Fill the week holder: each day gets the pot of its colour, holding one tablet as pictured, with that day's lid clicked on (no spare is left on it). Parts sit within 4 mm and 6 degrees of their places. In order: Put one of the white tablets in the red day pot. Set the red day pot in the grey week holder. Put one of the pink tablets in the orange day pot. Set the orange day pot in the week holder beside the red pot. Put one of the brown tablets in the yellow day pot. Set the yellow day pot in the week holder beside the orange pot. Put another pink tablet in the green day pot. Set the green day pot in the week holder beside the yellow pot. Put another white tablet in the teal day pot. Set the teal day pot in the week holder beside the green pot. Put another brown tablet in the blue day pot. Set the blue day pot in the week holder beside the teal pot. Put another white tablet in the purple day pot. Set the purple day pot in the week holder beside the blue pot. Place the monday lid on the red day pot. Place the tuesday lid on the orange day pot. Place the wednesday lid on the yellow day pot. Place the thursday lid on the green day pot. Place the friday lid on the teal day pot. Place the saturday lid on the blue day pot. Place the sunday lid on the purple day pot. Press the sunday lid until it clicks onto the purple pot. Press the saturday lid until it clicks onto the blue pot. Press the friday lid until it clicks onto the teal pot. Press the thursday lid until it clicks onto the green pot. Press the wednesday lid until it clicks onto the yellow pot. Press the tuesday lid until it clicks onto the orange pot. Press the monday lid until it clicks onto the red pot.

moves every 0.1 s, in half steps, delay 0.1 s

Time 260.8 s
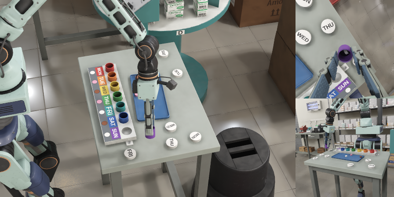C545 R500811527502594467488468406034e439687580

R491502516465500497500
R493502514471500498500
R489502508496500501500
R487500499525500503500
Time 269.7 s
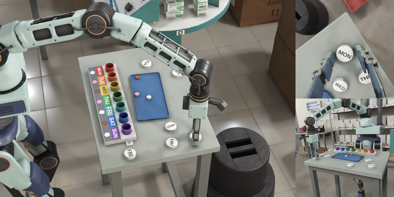C545 R540828532500600500488500401053e463722553

R500500500500498500478
R500500500
hold
hold
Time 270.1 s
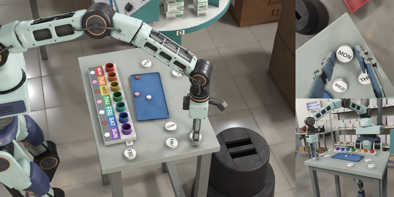C545 R540828532500600500489500401045e463722553

hold
hold
hold
hold
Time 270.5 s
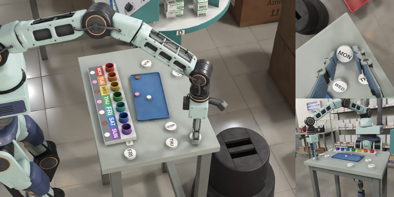C545 R540828532500600500489500401039e463722553

R488488513500496502500
R475474528501488504500e489464527
R457468550499480506500e480446541
R443472567500476508500e475438544
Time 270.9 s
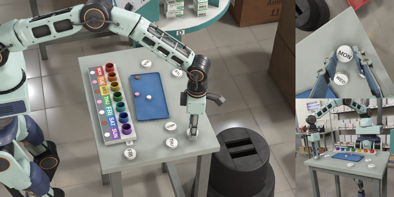C545 R537825536499600500495500400039e462718556

R434478575500474508500
R433480578500474508500
R433484578500474510500
R433484578500474510500
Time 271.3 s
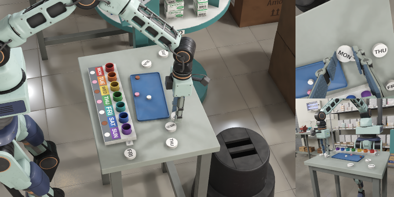C545 R523820552494600499514500401039e455704565

R433488578498474509500
R433488580498474509500
R433490580498472509500
R433490580498472509500
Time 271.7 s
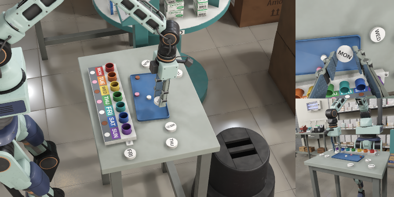C545 R508817569489599496534500406039e447695575

R434492577498474509500
R435492577498474509500
R433492578497474507500
R431494580495474507500
